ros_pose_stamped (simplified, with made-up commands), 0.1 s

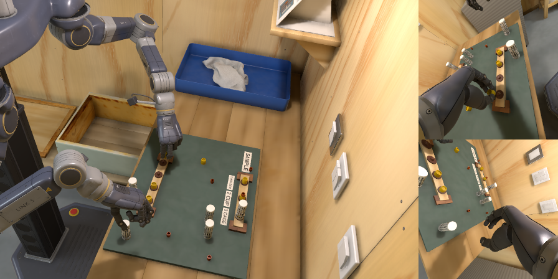R 418 -249 165, 18 -27 -94, 83 55 0, 29, tips 15 25 125, 24 69 125, 6 69 125, -10 40 66, -21 39 59. L 411 85 80, 0 0 -100, -46 89 0, 8, tips 15 -35 124, 23 -58 125, 5 -59 125, -10 -43 56, -22 -41 51. Base. Camera 624 -722 996, -6 70 -71, 98 18 10
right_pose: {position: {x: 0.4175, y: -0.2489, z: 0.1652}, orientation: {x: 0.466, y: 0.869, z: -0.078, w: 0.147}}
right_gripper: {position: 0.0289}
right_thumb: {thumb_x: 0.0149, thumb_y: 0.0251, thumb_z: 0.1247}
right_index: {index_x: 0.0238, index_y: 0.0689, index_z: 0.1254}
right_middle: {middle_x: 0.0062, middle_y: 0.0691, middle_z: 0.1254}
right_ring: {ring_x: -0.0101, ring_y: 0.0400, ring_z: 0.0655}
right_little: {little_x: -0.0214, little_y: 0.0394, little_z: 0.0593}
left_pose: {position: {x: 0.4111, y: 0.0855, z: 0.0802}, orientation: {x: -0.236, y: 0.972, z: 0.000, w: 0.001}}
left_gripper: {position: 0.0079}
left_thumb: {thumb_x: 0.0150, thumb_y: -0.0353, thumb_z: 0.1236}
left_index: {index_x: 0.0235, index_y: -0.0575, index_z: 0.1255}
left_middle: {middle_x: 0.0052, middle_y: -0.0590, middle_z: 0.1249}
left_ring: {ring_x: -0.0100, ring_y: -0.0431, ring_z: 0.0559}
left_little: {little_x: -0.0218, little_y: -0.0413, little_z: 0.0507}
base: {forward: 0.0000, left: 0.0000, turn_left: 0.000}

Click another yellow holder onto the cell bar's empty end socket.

right_pose: {position: {x: 0.4180, y: -0.2489, z: 0.1650}, orientation: {x: 0.466, y: 0.869, z: -0.078, w: 0.147}}
right_gripper: {position: 0.0288}
right_thumb: {thumb_x: 0.0153, thumb_y: 0.0247, thumb_z: 0.1243}
right_index: {index_x: 0.0235, index_y: 0.0694, index_z: 0.1256}
right_middle: {middle_x: 0.0060, middle_y: 0.0695, middle_z: 0.1255}
right_ring: {ring_x: -0.0102, ring_y: 0.0398, ring_z: 0.0651}
right_little: {little_x: -0.0216, little_y: 0.0394, little_z: 0.0591}
left_pose: {position: {x: 0.4072, y: 0.0833, z: 0.0655}, orientation: {x: -0.234, y: 0.972, z: 0.000, w: 0.002}}
left_gripper: {position: 0.0000}
left_thumb: {thumb_x: 0.0155, thumb_y: -0.0513, thumb_z: 0.1177}
left_index: {index_x: 0.0216, index_y: -0.0477, index_z: 0.1216}
left_middle: {middle_x: 0.0053, middle_y: -0.0509, middle_z: 0.1213}
left_ring: {ring_x: -0.0103, ring_y: -0.0425, ring_z: 0.0561}
left_little: {little_x: -0.0214, little_y: -0.0413, little_z: 0.0507}
base: {forward: 0.0001, left: 0.0000, turn_left: 0.000}
